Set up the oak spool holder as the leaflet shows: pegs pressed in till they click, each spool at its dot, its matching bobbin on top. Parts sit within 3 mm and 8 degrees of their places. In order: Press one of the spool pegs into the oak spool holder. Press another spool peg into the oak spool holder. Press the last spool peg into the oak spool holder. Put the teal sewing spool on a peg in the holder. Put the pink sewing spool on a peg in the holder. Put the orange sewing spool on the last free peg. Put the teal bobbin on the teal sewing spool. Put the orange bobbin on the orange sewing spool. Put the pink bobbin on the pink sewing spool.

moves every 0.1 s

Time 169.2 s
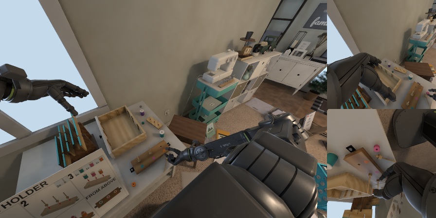C544 R504651320411503545483589459016t513519604i513560605m505537562r492534555l482533550e600576307 L431556318549587510520500402081t513510603i518411604m503410605r489410602l476412586e385561235 E466544

R501504490475522506500
R501504490475522507500
R500504491476522507500
R500504491477522507500
R500504492478522507500
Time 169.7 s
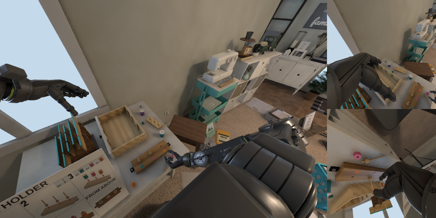C544 R504653318429517569457567439016t513519604i513560605m505537562r492534555l482533550e600579304 L431556318549587510520500402081t513510603i518411604m503410605r489410602l476412586e385561235 E466544

R499504493478523508500
R499505493478524508500
R498505493479525509500
R498505494480525509500
R497505495481525509500e499519482
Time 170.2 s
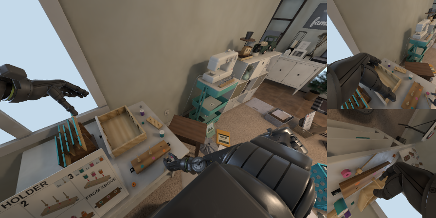C544 R505656316455535582427539444016t513519604i513560605m505537562r492534555l482533550e600585299 L431556318549587510520500402081t513510603i518411604m503410605r489410602l476412586e385561235 E466544

R497505496482525509500e499520480
R497506496483526509500
R497506496484527509500
R497506496484528509500
R497507496485528509500
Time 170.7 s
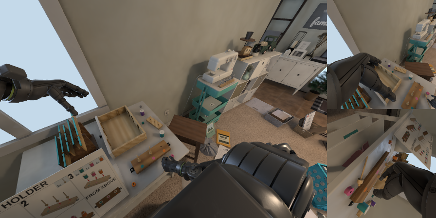C544 R504660314483553583405515471016t513519604i513560605m505537562r492534555l482533550e599595290 L431556318549587510520500402081t513510603i518411604m503410605r489410602l476412586e385561235 E466544

R497507496486529509500
R496507496487529508500
R496507495488529508500 L500499499
R495506495490526507500
R496506494492522505500
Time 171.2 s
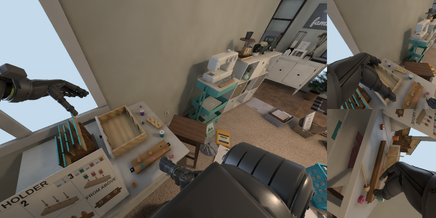C544 R503663313508567574400502509016t513519604i513560605m505537562r492534555l482533550e593606277 L431556318549587510520500402081t513510603i518411604m503410605r489410602l476412586e385561235 E466544

R497504495494517503500
R498502496496511502500
R498500497498506502500
hold
hold
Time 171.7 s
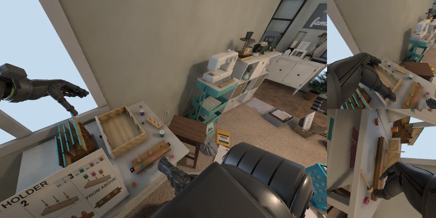C544 R503664311517572567403500525016t513519604i513560605m505537562r492534555l482533550e589611271 L431556318549587510520500402081t513510603i518411604m503410605r489410602l476412586e385561235 E466544

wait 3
R501500500
hold
R501500500
hold
hold
R502506506
R504513512500500499500
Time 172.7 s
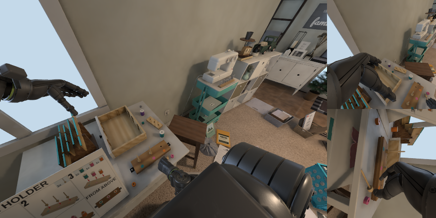C544 R503665312517572567403499525016t513519604i513560605m505537562r492534555l482533550e589611271 L431556318549587510520500402081t513510603i518411604m503410605r489410602l476412586e385561235 E466544

R505518516
R505518516e497501510
R505516515e497501510
R504513513
R503508508
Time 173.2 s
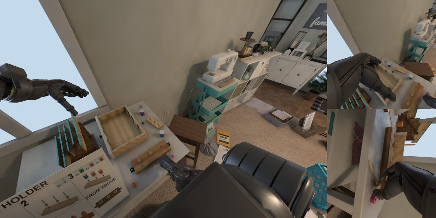C544 R505673319518572567403500525016t513519604i513560605m505537562r492534555l482533550e588611275 L431556318549587510520500402081t513510603i518411604m503410605r489410602l476412586e385561235 E466544

hold
hold
Rt500503500i500497500
Rt500505500i500495500
hold
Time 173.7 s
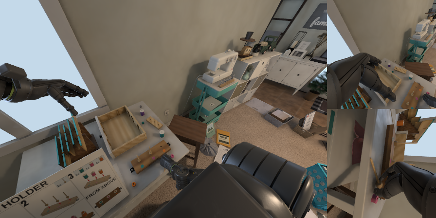C544 R505674320518572567403500525011t513522604i513556605m505537562r492534555l482533550e588611275 L431556318549587510520500402081t513510603i518411604m503410605r489410602l476412586e385561235 E466544

Rt500504500i500495500
Rt500504500i500495500
Rt500504500i500495500
Rt500501500i500498500
Rt500507498i501492497m500500499r500500499l501500499
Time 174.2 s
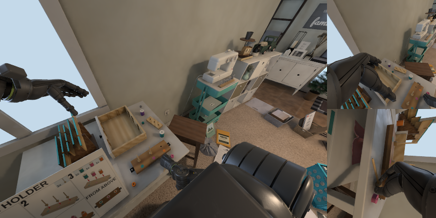C544 R505674320518572567403500525007t513525605i513553606m505537562r492534555l482533550e588611275 L431556318549587510520500402081t513510603i518411604m503410605r489410602l476412586e385561235 E466544

Rt501514495i502485494m500500497r500500497l501500498
Rt502518494i503483493
R500498499m500500497r500500498l501500498
R500491499t502518494i503483494m500500497r500500498l500500498
R500482499r500500498
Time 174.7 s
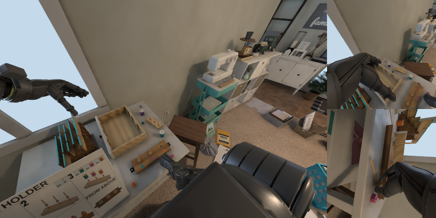C544 R505672320518572567403500525005t513526604i514551605m505537558r492534552l482533547e588611276 L431556318549587510520500402081t513510603i518411604m503410605r489410602l476412586e385561235 E466544

R501474499m500500497r500500498l500500498
R501471499
R500474499m500500498r500500498l500501498
R500480500m500500498r500500498
R500487500
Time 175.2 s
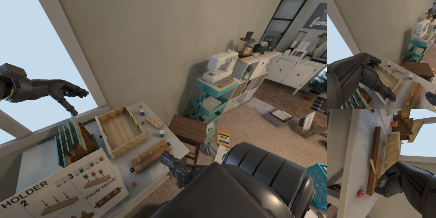C544 R505662320518572567403500525005t513526604i514551605m506537555r492534549l482534544e591608278 L431556318549587510520500402081t513510603i518411604m503410605r489410602l476412586e385561235 E466544

R500492500
R500495499m500501498r500501499l500501499
hold
hold
hold
R500499501498502503500r500501499
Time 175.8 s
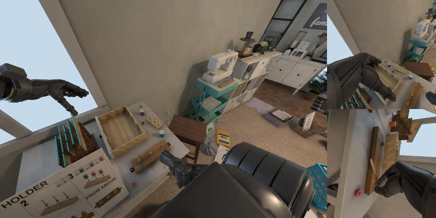C544 R505660320518572567403500525006t513526604i514551605m506538552r492535548l482535543e592608279 L431556318549587510520500402081t513510603i518411604m503410605r489410602l476412586e385561235 E466544

R499499503495504506500
R498498505492507510500
R498497507490509512500
R498497508488510514500
R498496508487510515500
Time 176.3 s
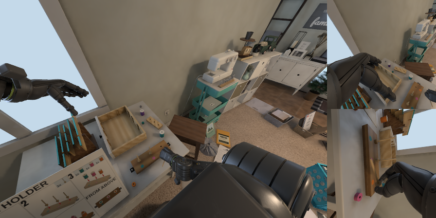C544 R504659322513582556407491536006t513526604i514551605m506538552r492535547l482535543e592607279 L431556318549587510520500402081t513510603i518411604m503410605r489410602l476412586e385561235 E466544

R498496509487510515500e502496506
R498496508487510515500e502496505
R498497509487510515500e502497504
R498497509487510515500e501498502
R498497509488510515500e501498501
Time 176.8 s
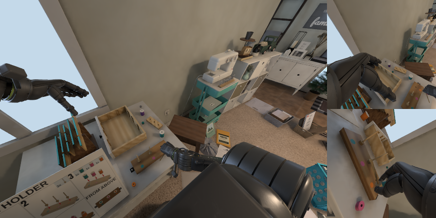C544 R502659326500593536417480553006t513526604i514551605m506538552r492535547l482535543e593606280 L431556318549587510520500402081t513510603i518411604m503410605r489410602l476412586e385561235 E466544

R498497508488510515500
R498497508488510515500
R498498508487510515500
R498498509487510515500
R498498508487510515500
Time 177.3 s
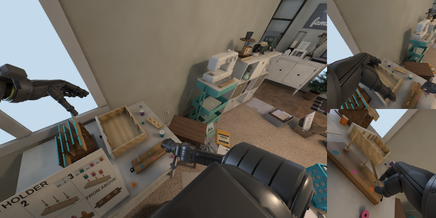C544 R501658329483597518432475569006t513526604i514551605m506538552r492535547l482535543e594605280 L431556318549587510520500402081t513510603i518411604m503410605r489410602l476412586e385561235 E466544

R498498508488511515500
R498498508488511515500
R499498507487510515500
R499499507487510515500
R499500507487510515500
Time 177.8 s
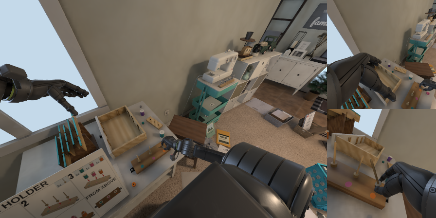C544 R499658333463593503450477584006t513526604i514551605m506538552r492535547l482535543e593606279 L431556318549587510520500402081t513510603i518411604m503410605r489410602l476412586e385561235 E466544

R499500507488510515500
R499500506488510515500
R500500505487511515500
R500501504487511515500
R500501503487510515500
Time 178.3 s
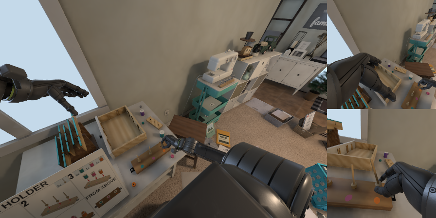C544 R498658335442581493469486594006t513526604i514551605m506538552r492535547l482535543e592607277 L431556318549587510520500402081t513510603i518411604m503410605r489410602l476412586e385561235 E466544

R500501503488510515500
R500502504488510515500
R498505506489509513500
R497508509492507510500
R496512508
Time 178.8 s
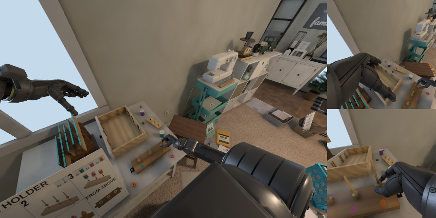C544 R497659338425566489484498599006t513526604i514551605m506538552r492535547l482535543e591609277 L431556318549587510520500402081t513510603i518411604m503410605r489410602l476412586e385561235 E466544

R497514506498502502500
R498512503
R499508501t503518493r499501500
hold
hold
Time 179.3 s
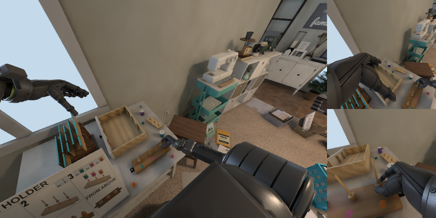C544 R496664340424564489486500599005t513527604i513551606m506538552r491536547l482535543e588611278 L431556318549587510520500402081t513510603i518411604m503410605r489410602l476412586e385561235 E466544

hold
hold
R500501498500499500500
R501503498
R501504499
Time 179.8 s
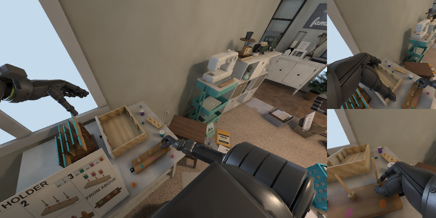C544 R496664340424564489485500599005t514527604i513551606m506538552r491536547l482535543e588611279 L431556318549587510520500402081t513510603i518411604m503410605r489410602l476412586e385561235 E466544

R500505499
R500506499
R500506499
R500506499
R500507499t501517495
